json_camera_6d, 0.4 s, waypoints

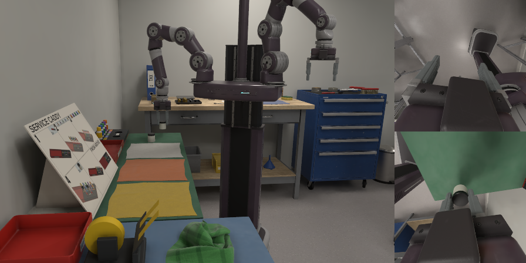R -198 -54 1818, -1 98 22, -99 2 -12, 37. L 526 -228 1349, 0 97 22, -93 -8 35, 94. Base. Camera 431, 1 -97 -22
{"right": {"position": [-0.198, -0.054, 1.818], "rotation": [0.121, 0.220, -0.968, -0.993, 0.018, -0.120], "gripper": 0.037}, "left": {"position": [0.526, -0.228, 1.349], "rotation": [-0.361, 0.208, -0.909, -0.933, -0.081, 0.352], "gripper": 0.094}, "base": [0.000, 0.000, 0.000]}

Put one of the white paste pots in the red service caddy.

{"right": {"position": [-0.226, -0.094, 1.801], "rotation": [0.122, 0.219, -0.968, -0.993, 0.018, -0.121], "gripper": 0.031}, "left": {"position": [0.527, -0.227, 1.349], "rotation": [-0.361, 0.209, -0.909, -0.933, -0.082, 0.352], "gripper": 0.094}, "base": [0.000, 0.000, 0.000]}
